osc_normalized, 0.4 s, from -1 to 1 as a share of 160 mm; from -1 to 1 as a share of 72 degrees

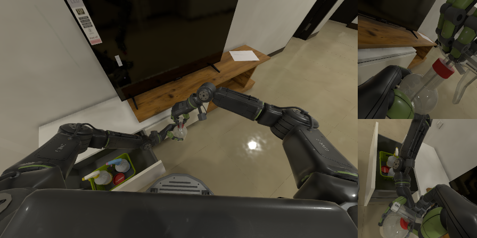R 436 11 613, 0 -1 -100, 1 100 -1, 13, tips 15 27 124, 22 55 126, 5 55 125, -12 56 122, -28 50 110. L 437 -3 488, -6 -94 -34, -100 6 0, 63, tips 13 -9 124, 21 -87 125, 4 -86 126, -12 -88 122, -27 -85 109. Base. Camera 93 3 1139, 57 2 -82, 4 -100 0

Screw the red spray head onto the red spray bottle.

[0.009, 0.002, 0.003, 0.001, -0.008, -0.525, 1.00, 0.000, 0.000, 0.000, -0.001, -0.008, -0.005, 0.000, 0.000, 0.000, -0.004, 0.008, 0.005, 0.000, 0.000, 0.000, 0.000, 0.000, 0.000, 0.000, 0.000, 0.000, 0.00, 0.000, 0.000, 0.000, 0.000, 0.000, 0.000, 0.000, 0.000, 0.000, 0.000, 0.000, 0.000, 0.000, 0.000, 0.000, 0.000, 0.000, 0.000]
